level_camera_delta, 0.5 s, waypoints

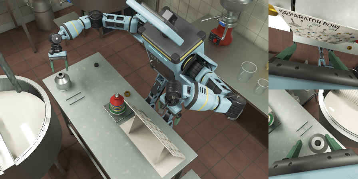R -487 1236 1110, 8 81 -58, -99 1 -13, 80. L 185 1078 664, 0 100 0, -61 0 79, 110. Base. Camera 1411, 1 79 61, 100 -1 0

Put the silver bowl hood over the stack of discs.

R486516506500500501500 L499500500500500500500 B500500500
